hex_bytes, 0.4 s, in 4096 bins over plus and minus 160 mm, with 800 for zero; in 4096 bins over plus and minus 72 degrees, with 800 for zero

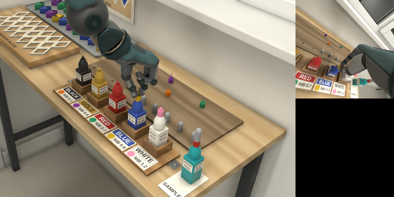R 7 480 699, 2 100 1, 90 -2 44, 0, tips 15 37 124, 16 54 126, 6 44 68. Camera 606, 3 58 81, 100 -6 0

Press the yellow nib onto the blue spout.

7FB814789800800800FE77F578B8227EC86A8298018017FA
